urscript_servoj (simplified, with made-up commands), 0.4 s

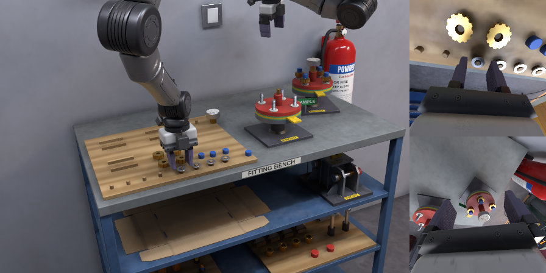R joints 8 22 -22 112 15 -108 0, 417 -242 291, 10 -13 -99, 43 -89 16, 94. L joints -36 39 -32 98 10 -48 37, 53 315 48, 0 0 -100, -7 -100 0, 39. Torso joints 716. Base. Camera -942 685 609, 83 -37 -42, -44 -90 -6
right: servoj([0.1425, 0.3886, -0.3885, 1.9547, 0.2687, -1.8853, 0.0069])
right: rq_move(0)
left: servoj([-0.6252, 0.6748, -0.5514, 1.7018, 0.1736, -0.8296, 0.6495])
left: rq_move(149)
set_torso([0.716])
set_base([0.000, 0.000, 0.0000])

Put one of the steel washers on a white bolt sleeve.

left: servoj([-0.6204, 0.6701, -0.5533, 1.6898, 0.1722, -0.8254, 0.6473])
set_base([0.000, 0.000, -0.0002])
